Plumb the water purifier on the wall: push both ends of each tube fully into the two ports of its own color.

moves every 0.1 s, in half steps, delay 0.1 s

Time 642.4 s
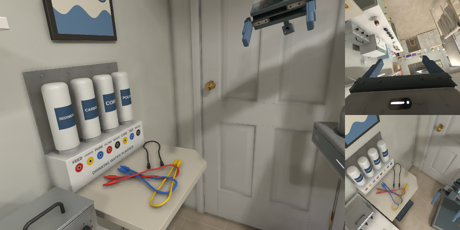C517 R553496368465556425582480447110e658440416

hold
B504500505
B516500519
B531501538
R494502499 B543502554
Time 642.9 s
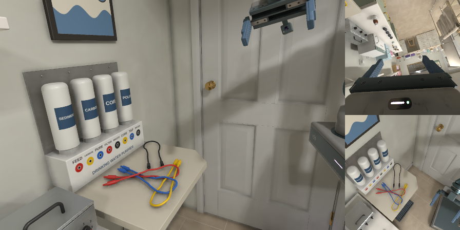C517 R551495365467556424584481449110e656440416

B551503562
B553503564
B550503560
B543502551
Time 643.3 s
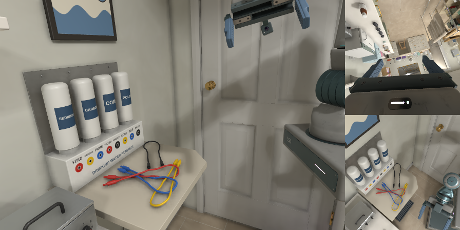C517 R539496348482556419592480466110e635440418

B531501536
B516501518
R504498503 B505501499
B505500481
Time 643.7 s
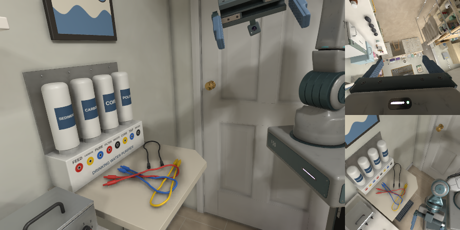C517 R534496338490556418595480475110e620440417

B511500463
R493502503 B518500448
R495502503 B523499437
R499500504 B525499431
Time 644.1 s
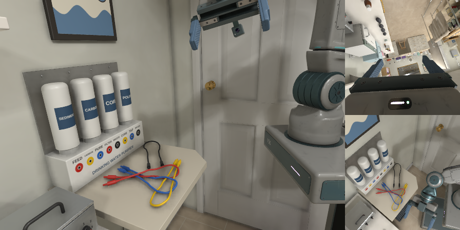C517 R521496350480556419591481464110e616440418

B525499431
B522499437
B519499447
B514500461
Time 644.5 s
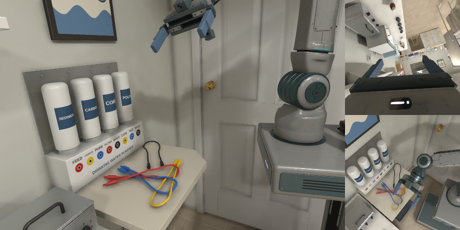C517 R500496374465556425583480447110e606440422

R500498498 B507500479
hold
R505500495
hold
